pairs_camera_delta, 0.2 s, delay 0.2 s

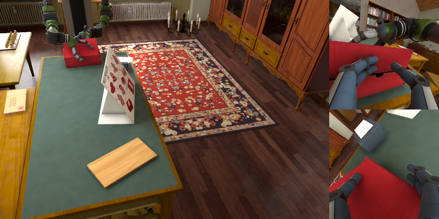R -552 -396 1841, 68 62 38, -47 77 -43, 102, tips 0 -61 145, 12 58 147, -12 58 147. L -628 -498 1936, -9 65 -75, -98 -20 -6, 28, tips 0 23 145, 12 -22 146, -12 -23 146. Base. Camera 942, 6 -79 -61

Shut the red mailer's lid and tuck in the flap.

R: position x=-2 y=+5 z=+9 rotation rx=-0.6 ry=-0.8 rz=+0.3 grip=-15 thumb thumb_x=+0 thumb_y=+7 thumb_z=+2 index index_x=+0 index_y=+0 index_z=+0 middle middle_x=+0 middle_y=+0 middle_z=+0 | L: position x=-1 y=+2 z=+4 rotation rx=-0.1 ry=+0.1 rz=+0.0 grip=+2 thumb thumb_x=+0 thumb_y=+0 thumb_z=+0 index index_x=+0 index_y=-2 index_z=+0 middle middle_x=+0 middle_y=-2 middle_z=+1 | base forward=+0 left=+0 turn_left=+0.0
